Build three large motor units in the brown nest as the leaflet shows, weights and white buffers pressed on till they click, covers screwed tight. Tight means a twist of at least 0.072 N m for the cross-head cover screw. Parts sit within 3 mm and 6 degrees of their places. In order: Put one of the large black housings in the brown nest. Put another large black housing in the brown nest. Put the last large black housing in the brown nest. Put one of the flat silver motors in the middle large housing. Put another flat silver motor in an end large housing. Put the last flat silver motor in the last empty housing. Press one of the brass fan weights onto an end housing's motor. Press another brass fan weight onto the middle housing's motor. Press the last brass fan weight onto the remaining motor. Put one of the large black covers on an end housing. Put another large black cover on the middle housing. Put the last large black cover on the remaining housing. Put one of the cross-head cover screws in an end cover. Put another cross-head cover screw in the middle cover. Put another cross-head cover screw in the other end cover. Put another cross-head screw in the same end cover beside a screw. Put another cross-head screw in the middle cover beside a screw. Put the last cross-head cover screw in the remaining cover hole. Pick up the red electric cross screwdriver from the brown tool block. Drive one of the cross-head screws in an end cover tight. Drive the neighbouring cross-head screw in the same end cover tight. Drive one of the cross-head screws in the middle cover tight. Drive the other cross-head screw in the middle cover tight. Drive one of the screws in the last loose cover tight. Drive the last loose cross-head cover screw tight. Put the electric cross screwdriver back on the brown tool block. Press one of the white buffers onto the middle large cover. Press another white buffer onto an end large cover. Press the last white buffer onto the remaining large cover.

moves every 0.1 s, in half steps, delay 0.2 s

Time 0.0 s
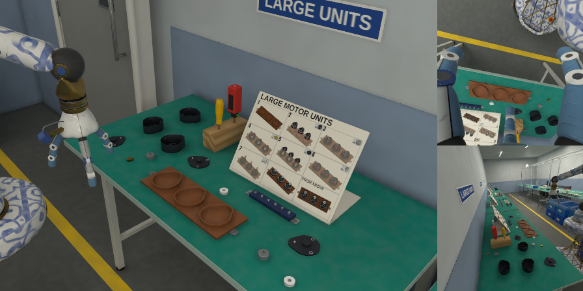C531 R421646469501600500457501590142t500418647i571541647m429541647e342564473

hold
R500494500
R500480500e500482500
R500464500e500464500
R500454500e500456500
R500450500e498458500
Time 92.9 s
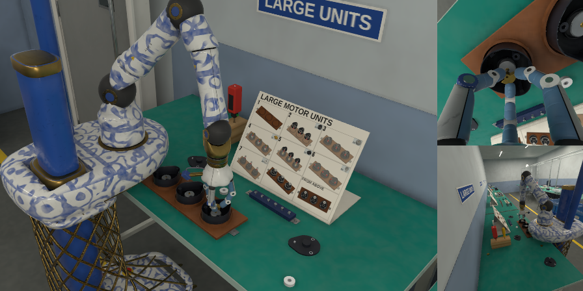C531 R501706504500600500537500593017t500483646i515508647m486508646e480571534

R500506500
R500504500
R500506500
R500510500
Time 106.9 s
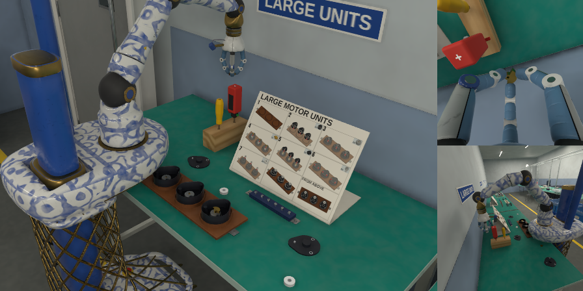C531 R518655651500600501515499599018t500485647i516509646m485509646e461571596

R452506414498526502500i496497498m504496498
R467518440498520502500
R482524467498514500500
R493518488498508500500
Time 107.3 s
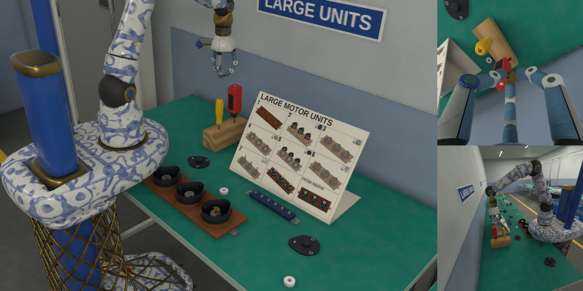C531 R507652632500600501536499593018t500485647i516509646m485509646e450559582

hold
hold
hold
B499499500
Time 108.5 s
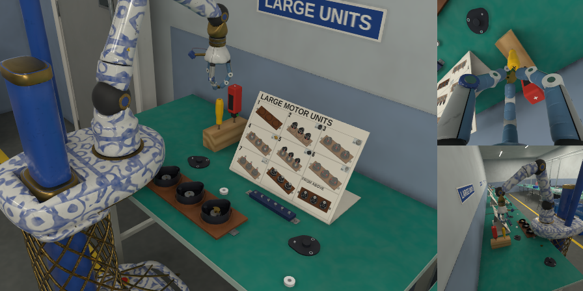C531 R503655615500600500542500591018t500485647i516509646m485509646e446557567

B459466499
B458465499
B458465500
B458466500
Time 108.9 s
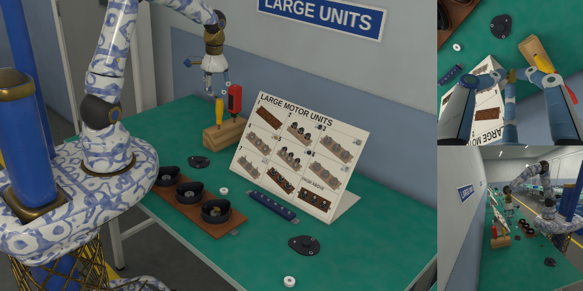C531 R500655593500600500543500590018t500485647i516509646m485509646e444557546

B459467499
B462469499
B465471500
B469475500
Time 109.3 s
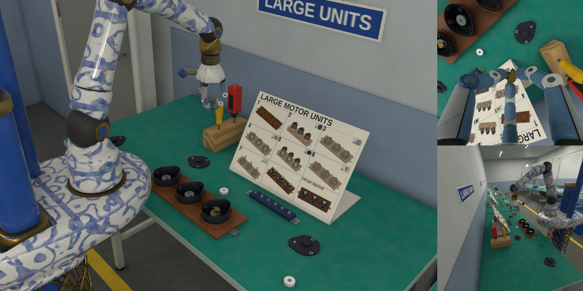C531 R497655567500600500543500590018t500485647i516509646m485509646e441557523

B474479500
B479483499
B485487499
B491492500
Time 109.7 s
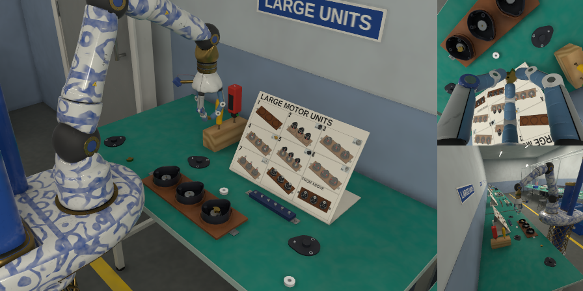C531 R494655551500600500543500590018t500485647i516509646m485509646e438557505

hold
hold
hold
hold
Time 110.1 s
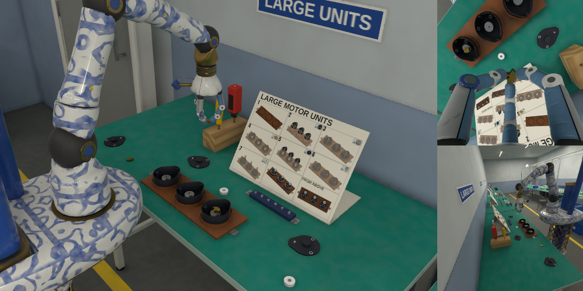C531 R494655547500600500543500590018t500485647i516509646m485509646e438557499

hold
hold
R496514494500506500500
R491532484500512500500
R483556473500520500500
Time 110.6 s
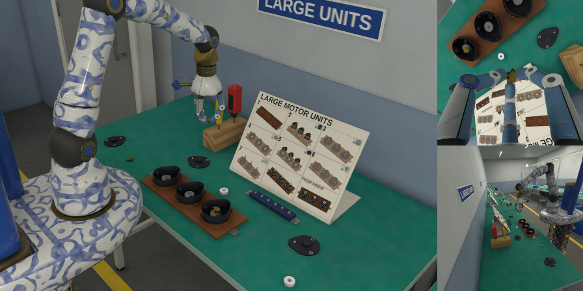C531 R494655547500600500543500590018t500485647i516509646m485509646e438557499

R480576465500526500500
R476590457500532500500
R472598453500536500500
R472600451500536500500
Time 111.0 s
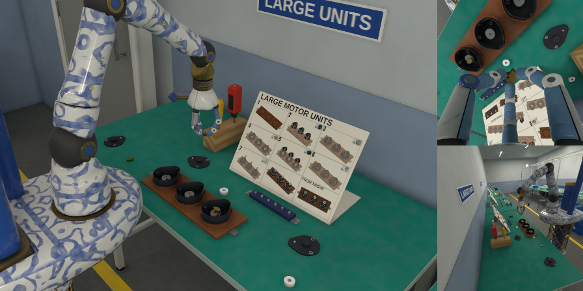C531 R492665543500600500553500585018t500485647i516509646m485509646e438558500

R472600453500536500500
R474594457500534500500
R478584463500530500500
R485562475500520500500
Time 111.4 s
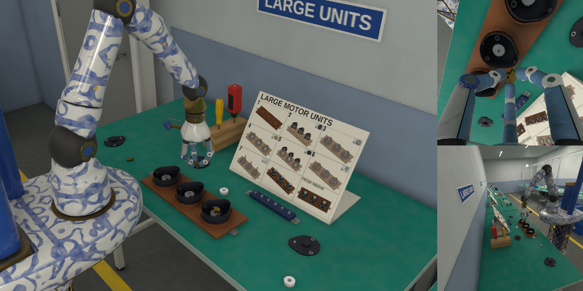C531 R485689532500600500575500566018t500485647i516509646m485509646e443562505

R493542488500512498500
R498520496500506498500
R500506498
hold
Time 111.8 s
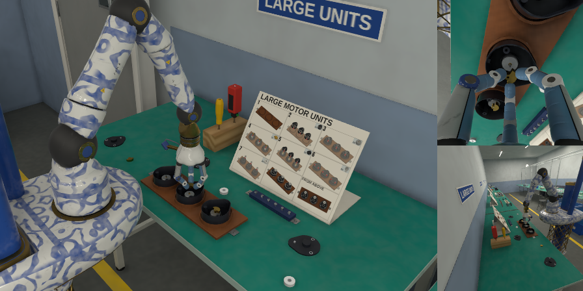C531 R482703526500600500585500553018t500485647i516509646m485509646e450567510

hold
R502498506
R504498510
R504498508
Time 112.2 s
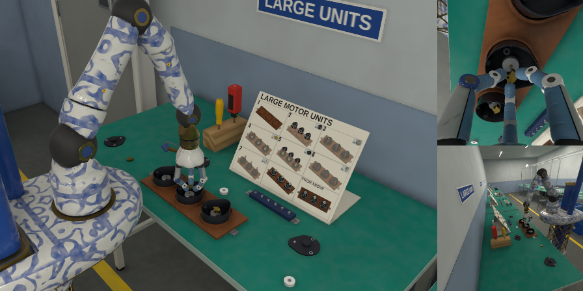C531 R482704526501600500586500552018t500485647i516509646m485509646e450568511

hold
hold
hold
R498502500
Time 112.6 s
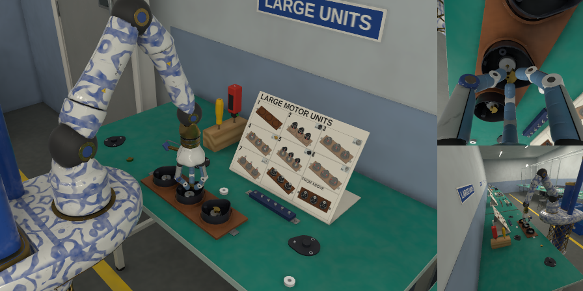C531 R482704527501600500586500552018t500485647i516509646m485509646e450568512

R496506500500502500500
R496510500
R496510500500502500500
R496508500
R498506502
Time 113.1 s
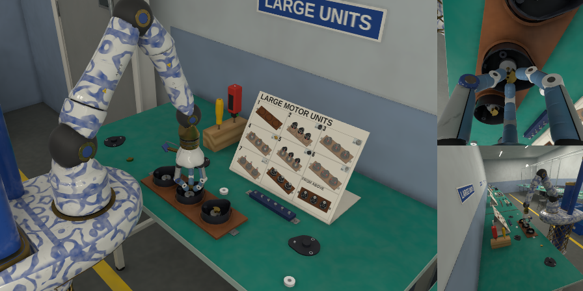C531 R482705527500600500586500551018t500485647i516509646m485509646e450569512

R500506502
R500506500
R500506498
R500504500
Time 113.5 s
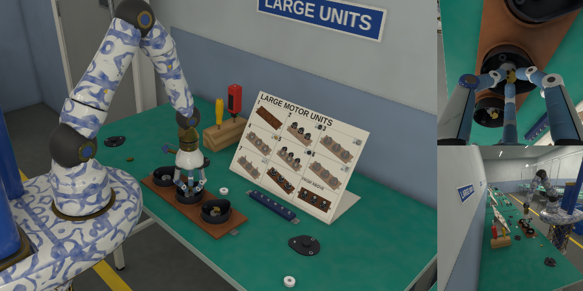C531 R481707527501600500586500551018t500485647i516509646m485509646e451570513

R500506500
R500508500
R500510500
R500510500
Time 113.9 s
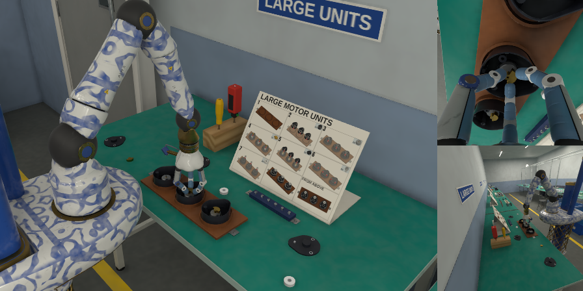C531 R481709527500600500586500551018t500485647i516509646m485509646e452571513

R500498500
R500498500
hold
hold
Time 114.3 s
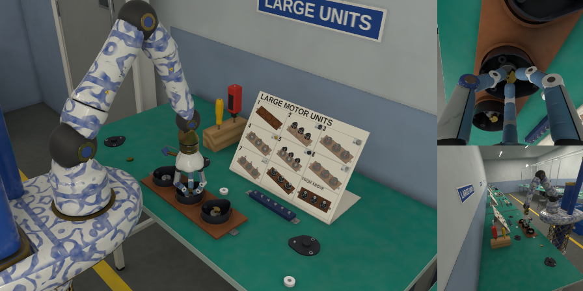C531 R481709527501600500586499551017t500485647i515509646m485508647e453571513

hold
Rt500504499i497496499
Rt500503499i498497499m504497498
Rt500501499i499499499m501499499
Rt500500499i500501500m499500500
Rt500499500i501501500m499501500
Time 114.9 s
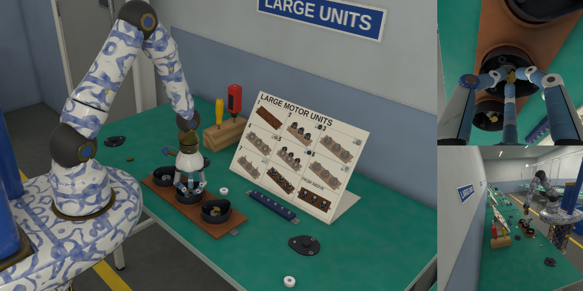C531 R481709527501600500586500551018t500484647i516509646m485508647e453571514

Rt500498500i502501500m498501500
Rt500498500i502502500m498501500
Rt500495500i505503500m496502500
Rt500495500i506504500m497502500
Ri507504501
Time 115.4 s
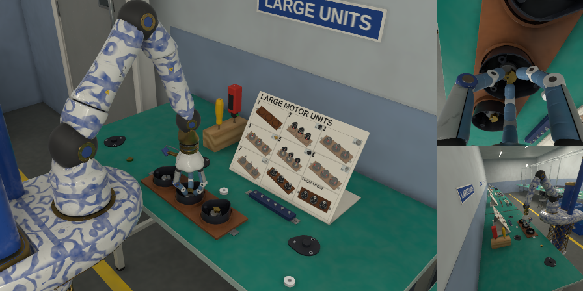C531 R481709527501600500586500551022t500482647i517510646m483510647e453571514

Ri507504502
R500500500i507504502m498501501
R498490498i508504502m498502501
R496480498
R496482498m499501500
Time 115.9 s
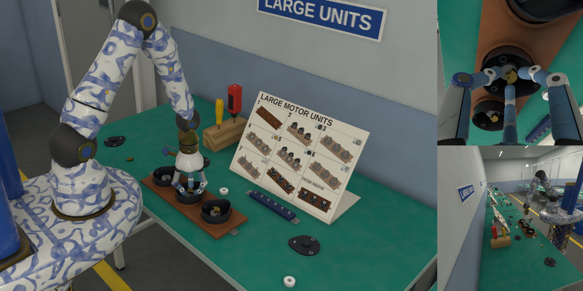C531 R481709527501600500586499550028t500477647i519512645m481511646e453571513

Ri497498500m500499500
R500500500500502502500i494497500
Rt500503500i498499500m502498500
R500500500500500500500t500505500i495497500m505497500
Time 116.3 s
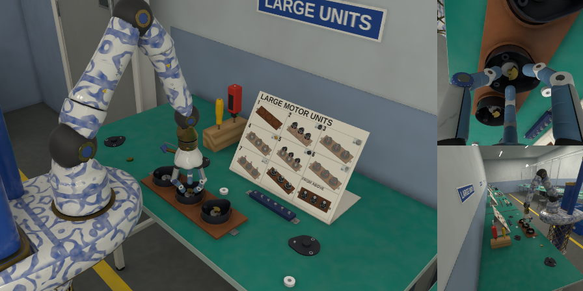C531 R480706527501600500586499551035t500477647i526515647m480512647e450569512

Rt500505500i495497500m505497500
Rt500505500m505497500
Rt500505500i495497500m505497500
Rt500505500i495497500m505497500
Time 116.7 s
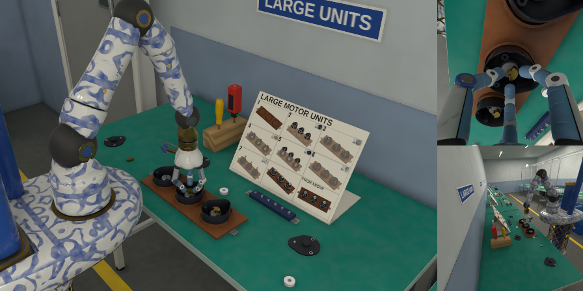C531 R481706527500600500587500550024t500482647i520512647m483509647e451569512

Rt500505500i495497500m506497500
Rt500505500i495497500m506497500
Rt500506500i495497500m506497500
Rt500506499i495497499m506497499
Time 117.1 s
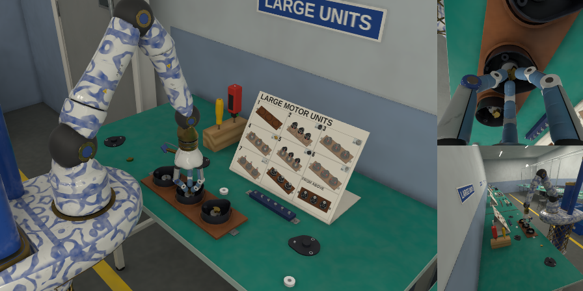C531 R481706527500600500587500550012t500488647i514508647m489506647e451569512

Rt500505499i494497499
R500504500t500504500i495497500
R500510500i495497500
R500512500t500503498i496498498m505496497
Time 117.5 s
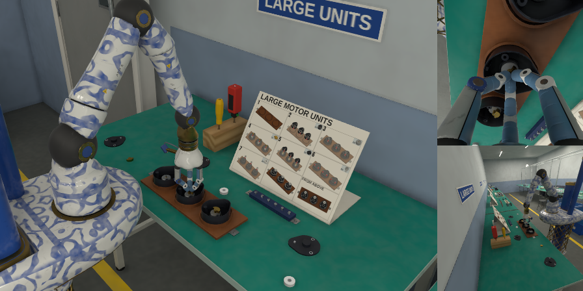C531 R481706527500600500587500550001t500493647i509505647m494504648e451569512

R500514498t500506497i495497497m507496497
R500516498i494497497
R498518498i494497497m507496496
Rm507496497
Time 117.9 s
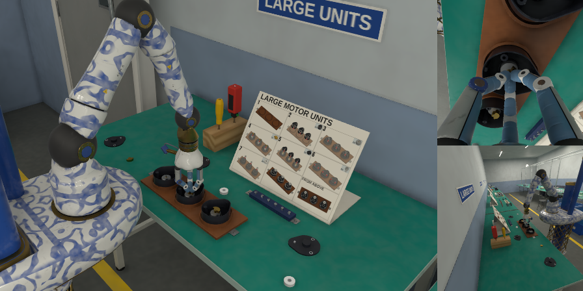C531 R481707527500600500587499550000t500493648i508504647m494504648e452570512

hold
Rt500507497i493497497m508495497
hold
R498514500
R496498500
R496478502500502502500t500506497
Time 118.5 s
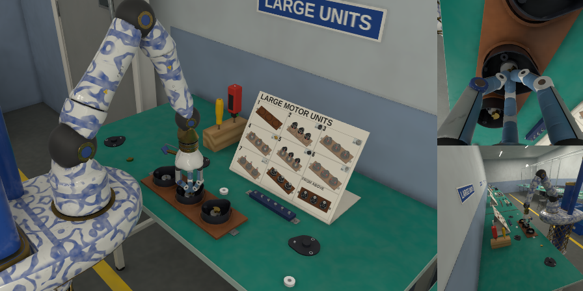C531 R481707527501600501587499550000t500493648i508504647m495503647e452570512

R489450512500516500500t500501498i498499498m502498497
R477430523500536500500t500490499i507504499m493503498
R450452550498550500500t500483499i513508500m485508499
R428486573498560502500t500484500i513508500m485508500
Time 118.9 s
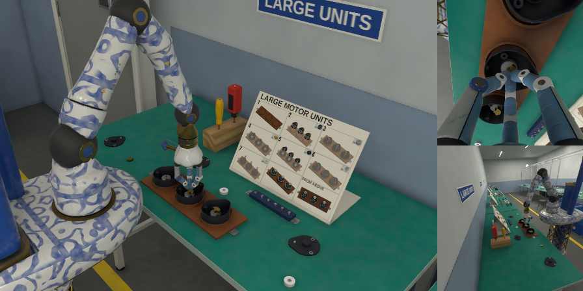C531 R480704527500600500588500548000t500494648i507504647m494504648e447566511

R418508586500562500500t500490500
R416518586500558500500
R414522586500556500500
R414524586500554500500
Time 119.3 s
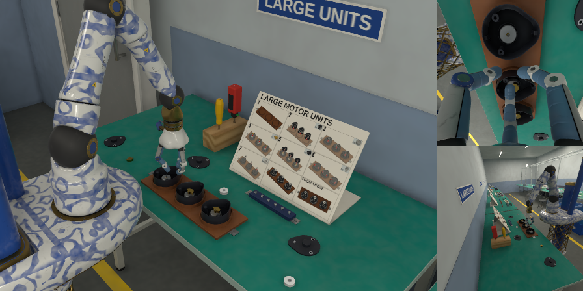C531 R466697542500600500600500506030t500476647i520511646m480511647e431565517

R416524586502554500500
R416524586502556500500
R416522586502556500500
R416522584502554500500
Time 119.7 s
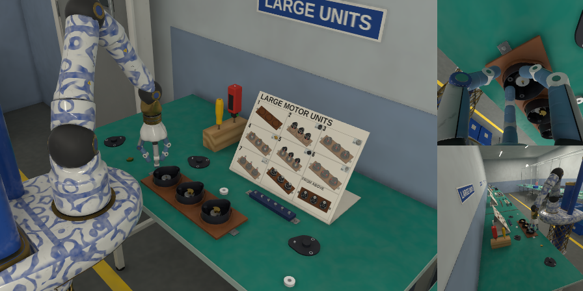C531 R448702561500600500594499465034t500475647i521512646m478512647e416572528

R420522578502552500500
R431520571500548500500e435552523
R447518554502536502500e453544518
R468516533502524502500e473530513
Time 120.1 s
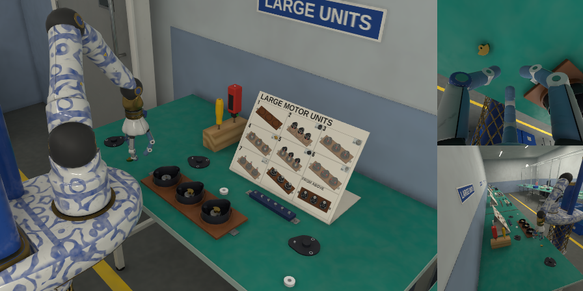C531 R430707579501600500572499431034t500475647i521512646m478512647e399582535

R487510515502514500500e490514506
hold
R500500500
hold
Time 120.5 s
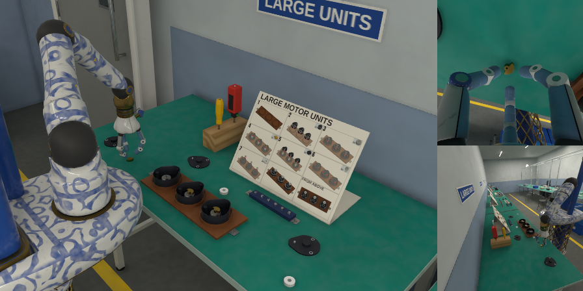C531 R422710587500600499557500418034t500475647i521512646m478512647e392590538

hold
R500508500500506500500
R500518500500512500500
R500526500500514500500
